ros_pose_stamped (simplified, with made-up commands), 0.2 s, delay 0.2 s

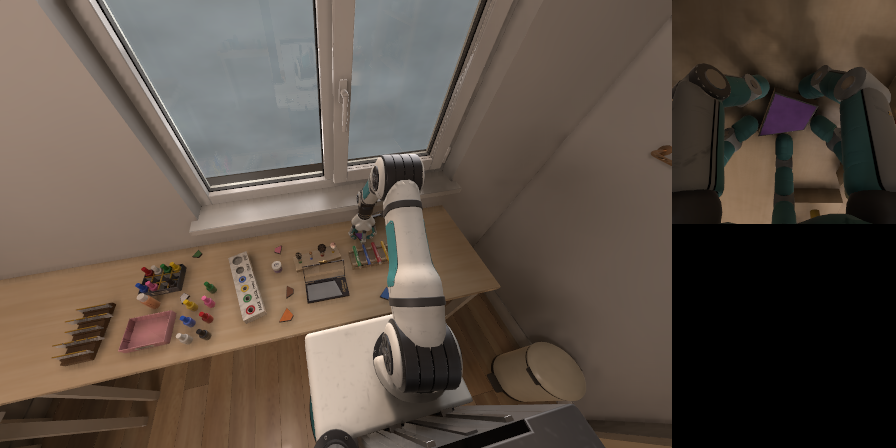R 634 -95 15, 0 0 -100, -70 71 0, 52, tips 0 -34 146, 32 -10 147, 20 28 147, -20 27 147, -32 -10 146. Base. Camera 17 170 908, 62 -14 -77, -21 -98 0
pose: {position: {x: 0.6335, y: -0.0946, z: 0.0148}, orientation: {x: -0.381, y: 0.925, z: 0.000, w: 0.001}}
gripper: {position: 0.0516}
thumb: {thumb_x: 0.0000, thumb_y: -0.0340, thumb_z: 0.1465}
index: {index_x: 0.0318, index_y: -0.0101, index_z: 0.1466}
middle: {middle_x: 0.0197, middle_y: 0.0277, middle_z: 0.1466}
ring: {ring_x: -0.0196, ring_y: 0.0271, ring_z: 0.1466}
little: {little_x: -0.0322, little_y: -0.0100, little_z: 0.1464}
base: {forward: 0.0000, left: 0.0000, turn_left: 0.000}

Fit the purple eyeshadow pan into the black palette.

pose: {position: {x: 0.6338, y: -0.0946, z: 0.0164}, orientation: {x: -0.381, y: 0.925, z: -0.001, w: 0.001}}
gripper: {position: 0.0445}
thumb: {thumb_x: 0.0000, thumb_y: -0.0309, thumb_z: 0.1455}
index: {index_x: 0.0272, index_y: -0.0092, index_z: 0.1454}
middle: {middle_x: 0.0171, middle_y: 0.0237, middle_z: 0.1454}
ring: {ring_x: -0.0173, ring_y: 0.0231, ring_z: 0.1453}
little: {little_x: -0.0280, little_y: -0.0090, little_z: 0.1453}
